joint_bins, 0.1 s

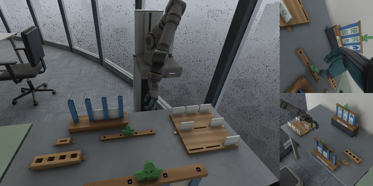R joints -26 35 -45 107 29 17 -42, 518 -138 189, -17 -41 -90, 98 1 -19, 31, tips 13 18 105, 17 61 105, 4 61 106. Torso joints 586. Base. Camera 1049 -266 625, -81 14 -57, 16 99 2

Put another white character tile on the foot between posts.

118 129 128 130 130 127 139 97 128 128 128 128 128 128 128 128 128 128 128 128 128
